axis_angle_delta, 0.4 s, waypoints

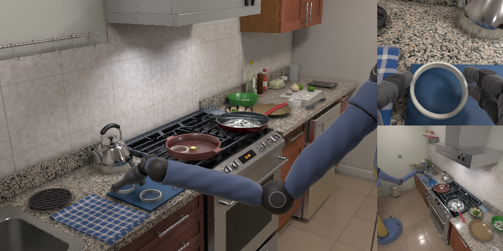R 1031 -586 963, 47 -64 -61, -75 -65 10, 81, tips 0 -54 177, 15 45 178, -15 54 178. Base. Camera 868 1058 1780, -7 -94 -32, -100 8 -3

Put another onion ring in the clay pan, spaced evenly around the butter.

position: -9.1 -11.2 6.5; rotation: 0.03 -0.01 -1.00 9.6; gripper: 6.6; thumb: 0.0 0.3 0.0; index: 0.0 0.0 0.0; middle: 0.0 -0.6 0.0
base: 0.0 0.0 0.0
